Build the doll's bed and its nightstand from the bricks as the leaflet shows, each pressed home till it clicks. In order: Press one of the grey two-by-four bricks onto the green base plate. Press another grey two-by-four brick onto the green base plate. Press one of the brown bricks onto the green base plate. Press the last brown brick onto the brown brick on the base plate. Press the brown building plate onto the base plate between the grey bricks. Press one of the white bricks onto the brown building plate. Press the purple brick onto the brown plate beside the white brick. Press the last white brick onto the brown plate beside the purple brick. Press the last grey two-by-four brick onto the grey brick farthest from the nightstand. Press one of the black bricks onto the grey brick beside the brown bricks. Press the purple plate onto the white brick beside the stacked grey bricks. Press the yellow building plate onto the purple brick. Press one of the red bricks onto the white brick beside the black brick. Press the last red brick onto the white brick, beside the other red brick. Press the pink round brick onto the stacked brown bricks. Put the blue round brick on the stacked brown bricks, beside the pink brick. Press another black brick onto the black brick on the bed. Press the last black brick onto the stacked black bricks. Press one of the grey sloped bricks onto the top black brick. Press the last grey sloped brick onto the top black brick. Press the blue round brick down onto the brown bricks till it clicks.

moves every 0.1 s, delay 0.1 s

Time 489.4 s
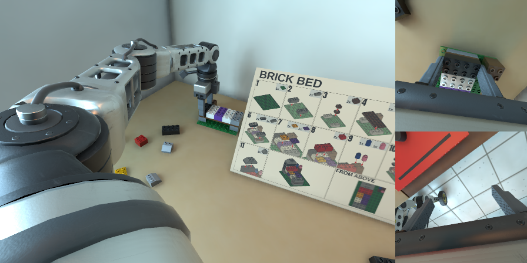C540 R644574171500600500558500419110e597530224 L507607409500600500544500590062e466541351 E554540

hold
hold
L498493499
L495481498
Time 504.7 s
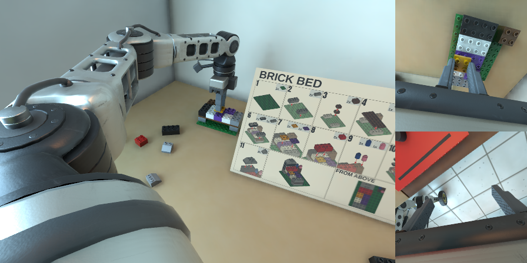C540 R644574171500600500558500419110e597530224 L520598398500600499544501590024e466534351 E554540

hold
L499500500
hold
L499500500
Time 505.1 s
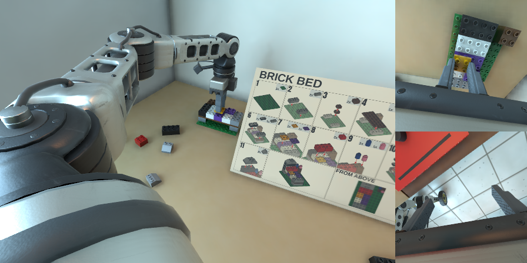C540 R644574171500600500558500419110e597530224 L520599398500600500545500589024e466535351 E554540

L499504500
L499507499
L499507499
L500504500
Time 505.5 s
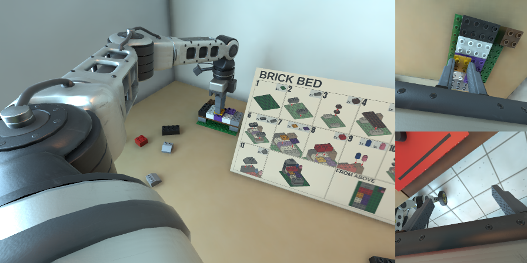C540 R644574171500600500558500419110e597530224 L520600398500600500545500589024e466535351 E554540

L501503501
L501504500
L500506500
L500507500
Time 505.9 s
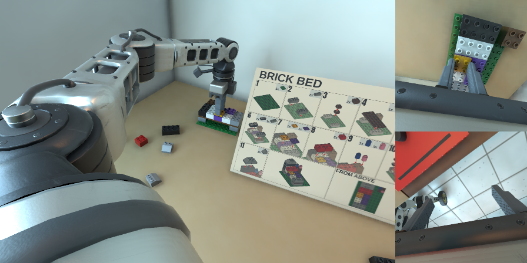C540 R644574171500600500558500419110e597530224 L520602398500600500545500590024e466536351 E554540

L500511500
L500515500
L500513500
L500512500
